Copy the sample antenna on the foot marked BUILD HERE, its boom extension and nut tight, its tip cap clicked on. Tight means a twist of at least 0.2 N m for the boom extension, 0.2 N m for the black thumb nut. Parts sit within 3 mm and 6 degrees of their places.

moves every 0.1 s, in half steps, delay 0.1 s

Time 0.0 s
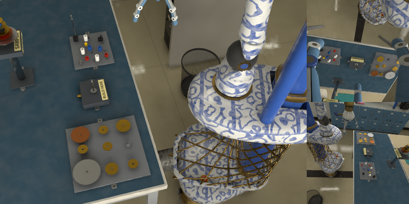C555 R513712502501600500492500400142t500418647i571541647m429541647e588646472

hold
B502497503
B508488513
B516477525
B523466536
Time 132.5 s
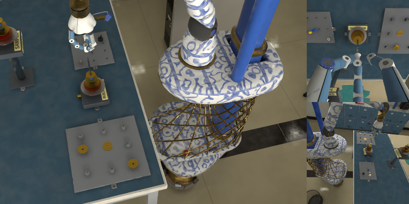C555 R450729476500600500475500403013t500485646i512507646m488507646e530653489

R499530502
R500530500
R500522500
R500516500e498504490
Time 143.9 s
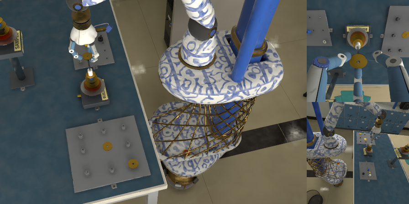C555 R450742477500600500475500403034t500476647i523513646m478513647e527654486

hold
R500514500
R500532500
R500550500
R500560500
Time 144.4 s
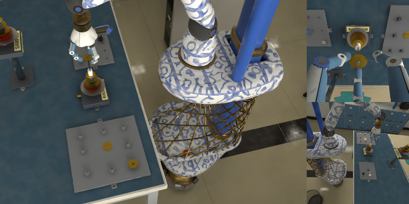C555 R450745477500600500475500403034t500476647i523513646m478513647e526655486

R500560500
R500554500
R502538501
R500524500t500502499i497499499m503498499
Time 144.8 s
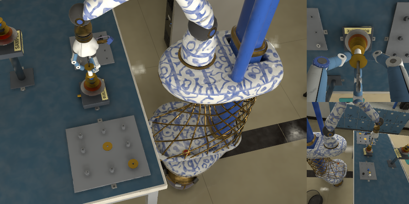C555 R450758477500600500475500403034t500476647i523513646m478513647e522658483

Rt500501500i499500500m501499500
R500500500t500499500i501500500m499500500
Rt500499500i501500500m499501500
Rt500498500i502501500m498501500
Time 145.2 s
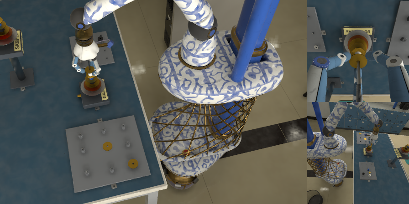C555 R450761477500600500475500403035t500475647i523513646m478513647e521658483

Rt500497500i502501500m498502500
Rt500496500i503502500m497502500
Ri501501500
R500496500
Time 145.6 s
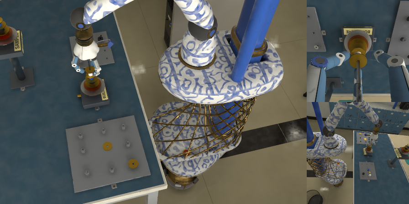C555 R450761477500600500475500403042t500471647i526514646m475514647e521658483

R500482500e509498495
R500464500t500503500i498499500m503498500
R502438501t500506500i496498500m505497500
R499416502m505497500
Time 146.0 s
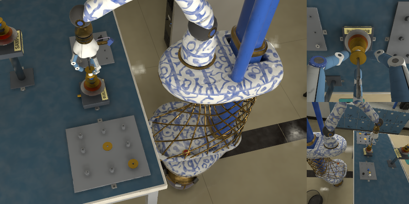C555 R450757476500600500475500403043t500470647i526515646m474515647e523657483

R500412504t500506500i496498500m505497500
R499420508i496498500
R496442524t500501500i499499500m502499499
R493468547501498498500t500504499i496497499m506497498
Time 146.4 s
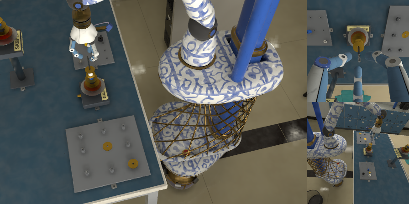C555 R450739477500600500475500403030t500478647i521512646m480512647e528654487

R487496571500494500500t500501500i498499500m501499500
R485520585500492500500
R484536593502490501500t500499500
R482548592502488501500t500499500m499501500
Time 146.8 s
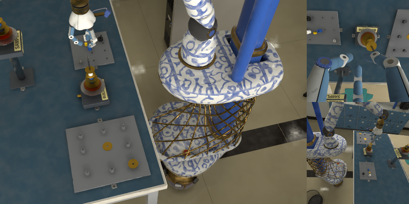C555 R448737491500600499478499402025t500480647i519511646m483510646e526653491

R484554589500488500500
R487560586500486500500e459518511
R488564584502486501500
R488566580502486501500
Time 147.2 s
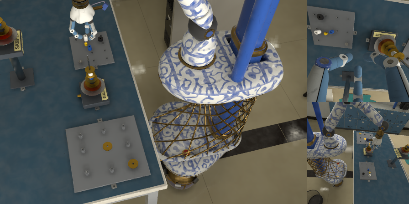C555 R445747509500600499486499401026t500479647i519511646m482511647e518657495

R487570577502486501500
R486574572502488501500
R488578569502488501500
R489582563501490503500
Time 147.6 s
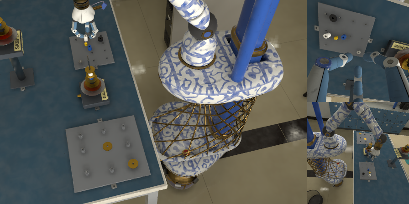C555 R442762526501600500497500400027t500479647i519511646m482511647e507663500

R491582551501492503500
R495578537e459540519
R498560521502498501500
R498538510
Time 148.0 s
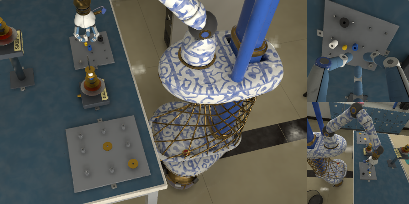C555 R440782539500600500504500400027t500479647i519511646m482511647e497672506

R499518502
hold
hold
hold
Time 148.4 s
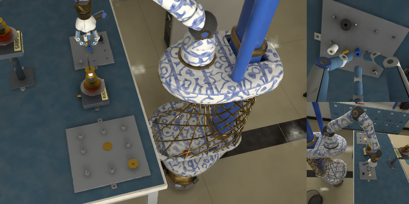C555 R440788540500600500505500400027t500479647i519511646m482511647e494675507

R500512500
R500526500
R500532500
R502532501
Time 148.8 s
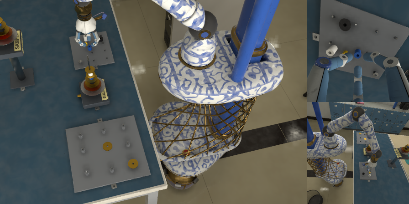C555 R440791540500600500505500400027t500479647i519511646m482511647e493676507

R502526501
R500518500
hold
hold
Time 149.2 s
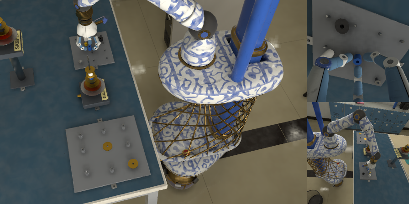C555 R440796540500600500505500400027t500479647i519511646m482511647e491679508

Rt500503500i498499500m502498500
Rt500505500i496498500m504497500
Rt500505500i496498500
Rt500505500i496498500m504498500
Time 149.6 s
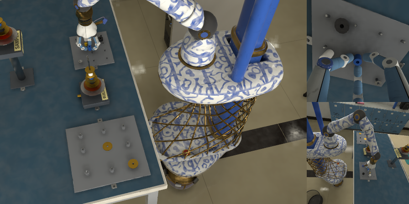C555 R440796540500600500505500400021t500482647i516510646m484509647e491679508

Rt500505500i496498500m504498500
Rt500505500i496497500m504498500
Rt500501499i498499499m502499499
Rt500504497i494496496m506496496
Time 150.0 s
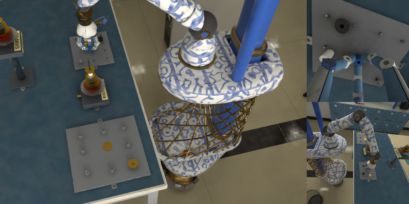C555 R440796540500600500505500400014t500486647i514508647m487508647e491679508

R500498500t500506496i492495495m509495495
R500482500
R501462498m508496496
R502438494
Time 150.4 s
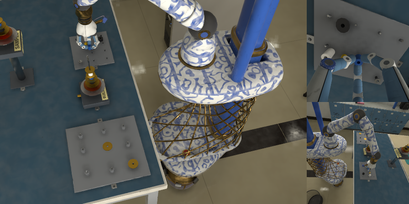C555 R440794540500600500505500400012t500487646i513508646m487507646e491678508

R503418488498502499500e536460483
R505404478498506499500e543456475
R506400466500508500500e549454471
R508400451500510500500
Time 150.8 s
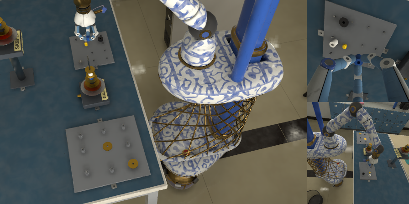C555 R440775537500600500502500400012t500487646i513508646m487507646e499669505

R510406441499512497500
R510414435499514497500
R511418429500514500500
R515422419500514500500
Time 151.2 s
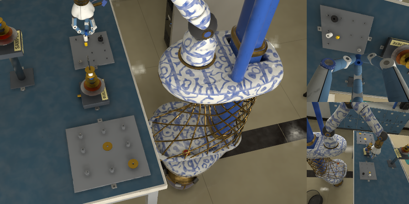C555 R442755524500600500492500400012t500487646i513508646m487507646e511660499

R515428415499514497500
R514436412499512497500
R513440408498512499500
R517446405498512499500
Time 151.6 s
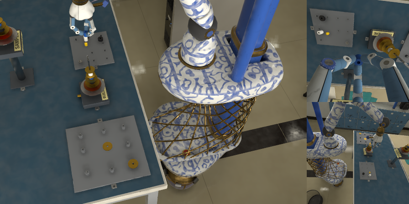C555 R446740505500600501483501402012t500487646i513508646m487507646e522655494

R517452403498510499500e527494477
R515462404498508499500
R514474410498506499500
R510490435
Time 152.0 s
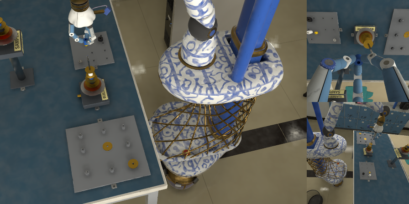C555 R449730484500600500475500403012t500487646i513508646m487507646e529653490

R507504459
R504506480
hold
hold
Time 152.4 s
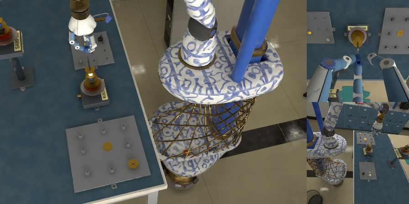C555 R451731476500600500475500403012t500487646i513508646m487507646e530653488

R499500502
R499504502
R498516504
R498526504
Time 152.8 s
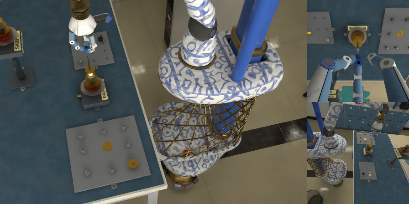C555 R450731476500600500475500403012t500487646i513508646m487507646e530653488

R499528502
R500522500
R500516500
R500512500
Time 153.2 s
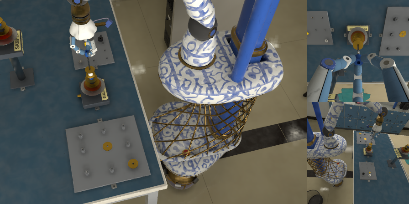C555 R450737477500600500475500403012t500487646i513508646m487507646e528654487

hold
hold
hold
R500516500
R500532500
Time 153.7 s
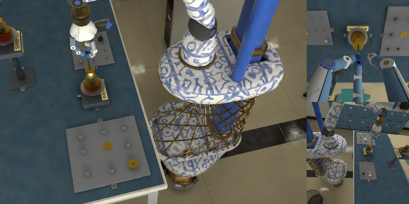C555 R450738477500600500475500403012t500487646i513508646m487507646e528654487

R499548502t500505498i492495496m508497496
R499560502
R500560500
R500552500
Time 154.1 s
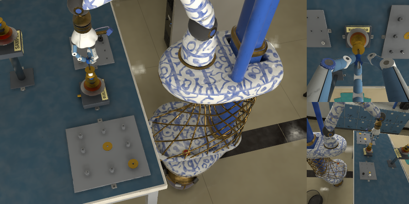C555 R450748477500600500475500403013t500486646i513507646m488507646e525655485

R500538500
R500522500t500504498i494497497m506498497
Rt500501499i498499499m502499499
Rt500499500i501500500m499500500
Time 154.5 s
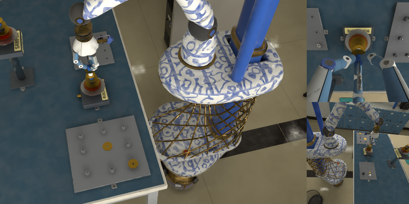C555 R450757477500600500475500403013t500486646i513507646m488507646e522657484

Rt500499500i501501500m499501500
Rt500498500i501501500m498501500
Rt500497500i502501500m498501500
Rt500494500i505503500m495503500
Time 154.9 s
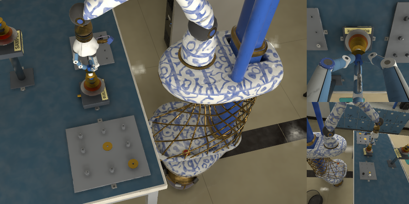C555 R450757477500600500475500403016t500485646i515508647m486508646e522657484

Rt500489500i509506500m491505500
R500498500t500487500i511506500m489507500
R500484500m491505500
R502464501
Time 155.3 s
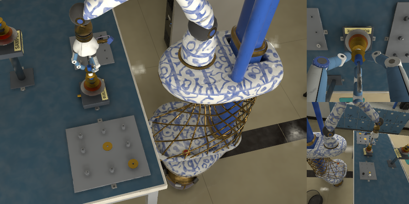C555 R450757477500600500475500403036t500474646i523513646m478513646e523657484

R502440501i502501500
R500422500e523488508
R507430490
R514448473
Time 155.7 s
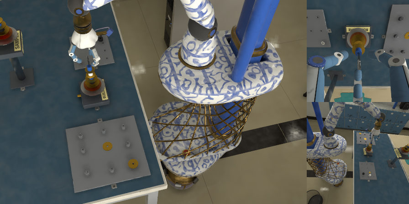C555 R450745477500600499475499403046t500469646i527515647m473515646e527655486

R526472448
R539492423
R549512410
R551522406
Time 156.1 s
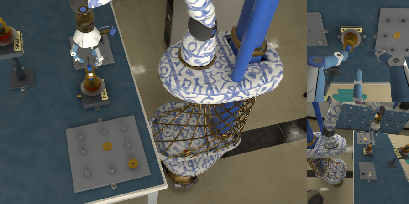C555 R456738466500600500475500403047t500469646i527515647m473516646e532653485

R549528406
R549534406
R550538408
R549542410
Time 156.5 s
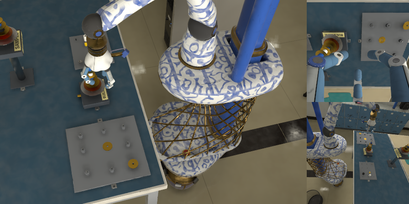C555 R467744446499600500475500403047t500469646i527515647m473516646e535653480

R547544411e508518451
R547548411
R548554412
R545556415
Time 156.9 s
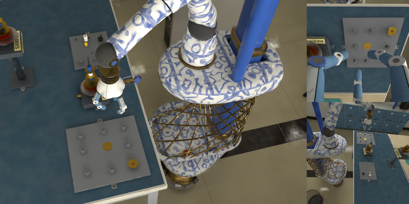C555 R476752428500600501475500403047t500469646i527515647m473516646e537657470

R543560419498500499500
R542566422
R538572427
R535578432
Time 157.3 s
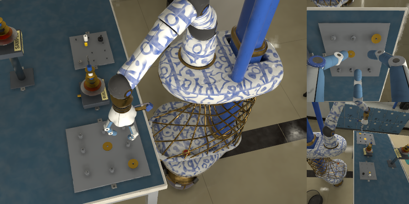C555 R487767408500600501475501403047t500469646i527515647m473516646e537665458

R530582445
R522580459e501548452
R512566477
R505548489
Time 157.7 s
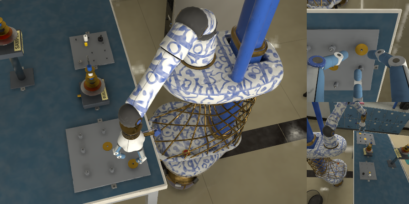C555 R493785396500600501475501403047t500469646i527515647m473516646e537675446

R499524497
hold
hold
hold
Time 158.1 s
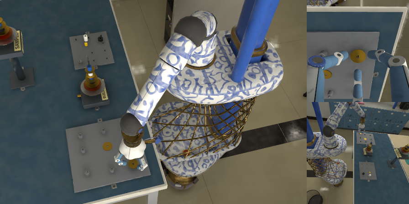C555 R494791394500600500475500403047t500469646i527515647m473516646e536679443

hold
R500512500
R500526500
R498526499
R498518499
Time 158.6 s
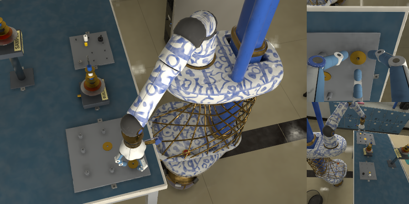C555 R494794394500600500475500403047t500469646i527515647m473516646e535680443

R500508500
hold
hold
Rt500504500i496498500m504498500
hold
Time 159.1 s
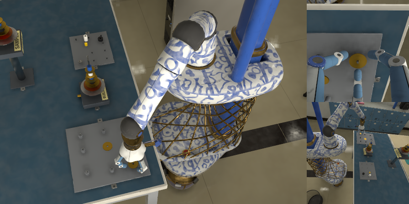C555 R494796394500600500475500403047t500469646i527515647m473516646e535682442

Rt500504500i496498500m504498500
Rt500504500i496498500m504498500
Rt500504500i496498500m504498500
Rt500504500i496498500m504498500
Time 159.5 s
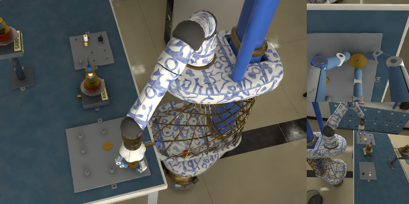C555 R494796394500600500475500403037t500474646i523513647m477513646e535682442

Rt500502500i497498499m503498499
Rt500502499i496497498m504498498
hold
Ri496498498
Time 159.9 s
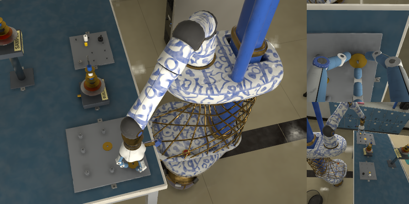C555 R494796394500600500475500403035t500475647i522513647m478513647e535682442

Rm503498499
hold
hold
R500488500
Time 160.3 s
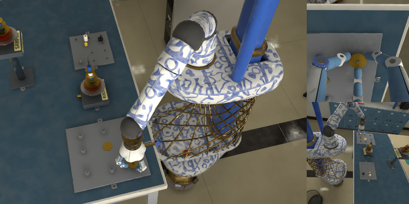C555 R494796394500600500475500403035t500474647i522512646m478512646e535682442

R500476500
R498460504
R497446507
R494428515
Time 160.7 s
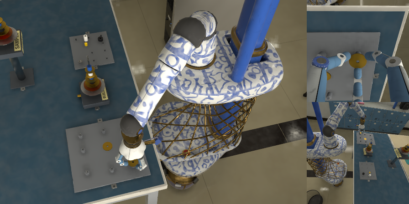C555 R494792394500600500475500403035t500474647i522512646m478512646e536679444

R487416525
R482412538
R475412548
R469418558e506460548
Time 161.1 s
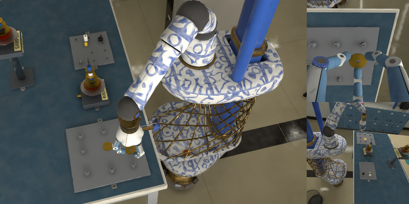C555 R491774399500600499475499403035t500474647i522512646m478512646e537669452

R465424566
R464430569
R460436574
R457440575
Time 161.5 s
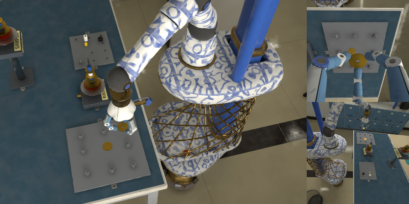C555 R484757413500600499475499403035t500474647i522512646m478512646e538660464

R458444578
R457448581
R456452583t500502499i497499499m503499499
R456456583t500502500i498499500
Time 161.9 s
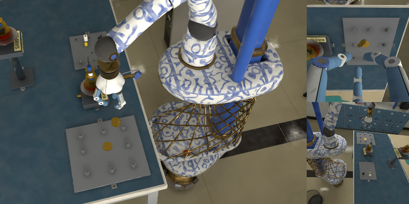C555 R475745430500600499475499403029t500476646i519511645m480511646e537655475

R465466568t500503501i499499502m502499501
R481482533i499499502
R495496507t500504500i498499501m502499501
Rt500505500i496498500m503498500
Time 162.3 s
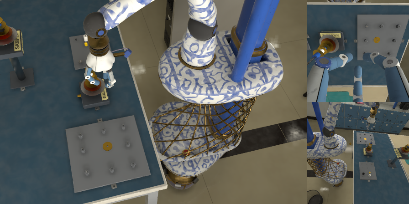C555 R468738444500600499475499403025t500479646i518510646m482510646e536653481

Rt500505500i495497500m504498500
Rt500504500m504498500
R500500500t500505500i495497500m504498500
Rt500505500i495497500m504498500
